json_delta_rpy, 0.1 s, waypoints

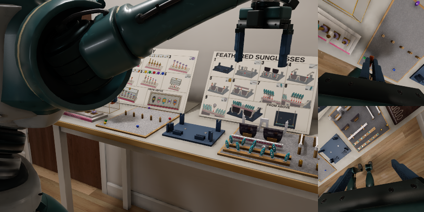R 489 -257 297, 0 0 -100, 0 -100 0, 110. L 370 291 96, 0 0 -100, 63 -77 0, 9. Base. Camera -120 -647 376, 58 76 -28, 79 -61 1

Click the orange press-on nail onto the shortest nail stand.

{"left": {"position": {"x": -24.2, "y": 57.9, "z": -2.3}, "rotation": {"roll": 0.0, "pitch": 0.1, "yaw": -12.8}, "grip": 0.00}, "base": {"forward": 0.3, "left": -0.5, "turn_left": 0.0}}
